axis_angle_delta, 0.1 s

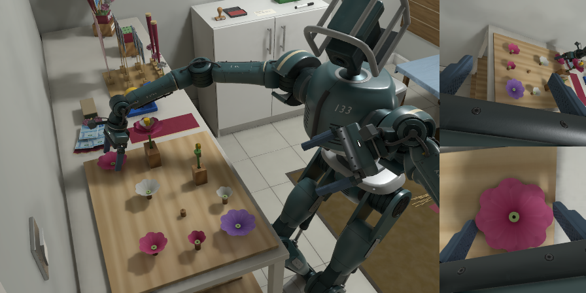R 622 -511 44, 32 -1 -95, -4 -100 -1, 110. L 378 220 386, 74 -49 -45, -41 -87 27, 110. Base. Camera 932 735 1021, -41 -68 -61, -84 55 -4

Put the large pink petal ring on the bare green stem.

right position: 0.0 0.0 -0.3
left position: 0.0 0.0 0.0
